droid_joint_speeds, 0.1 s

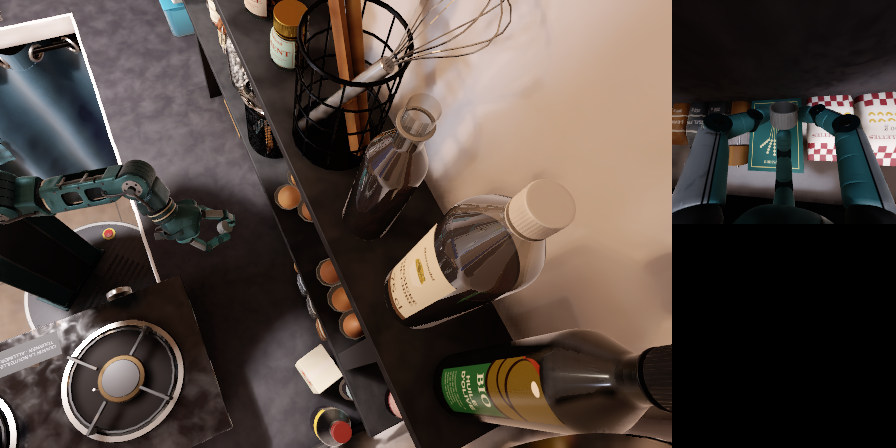R joints -31 1 99 -33 -75 -48, 501 194 80, 61 43 -66, -22 90 38, 28, tips 0 -26 152, 22 13 152, -14 8 149. Torso joints 832. Camera 762 -108 1093, -2 38 -93, 93 35 13

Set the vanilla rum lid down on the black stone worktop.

[0.00, -0.02, -0.40, -0.08, 0.35, 0.25, 0.90, 0.000, -0.011, 0.000, 0.010, 0.010, 0.010, -0.010, 0.000, 0.010, 0.000]
